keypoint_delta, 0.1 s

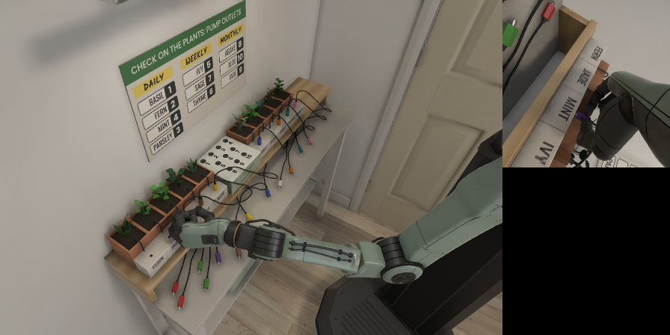R -182 722 526, -53 16 83, -84 -3 -54, 0, tips 21 42 129, 26 67 131, 8 54 75, -14 52 67. Base. Camera 884, 0 72 70, 100 0 0

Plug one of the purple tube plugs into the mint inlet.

R501504501500500500500500500t504518490i503481487m500500500r500500500 B500500500
